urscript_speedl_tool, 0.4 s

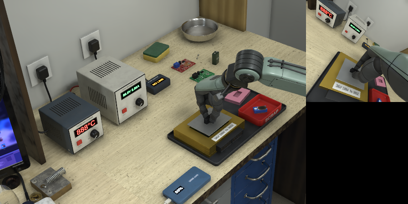R 102 952 1204, -1 100 2, -62 -2 78, 0, tips 20 43 149, 22 68 151, 8 54 76, -14 51 67. Camera 1027, -4 59 80, 100 7 0

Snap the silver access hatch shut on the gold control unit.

speedl(in_tool([0.001, 0.000, 0.008, -0.03, 0.00, 0.02]), a=5)
rq_move(255)
set_thumb([0.000, 0.000, 0.000])
set_index([0.000, 0.000, 0.000])
set_middle([0.000, 0.000, 0.000])
set_ring([0.000, 0.000, 0.000])
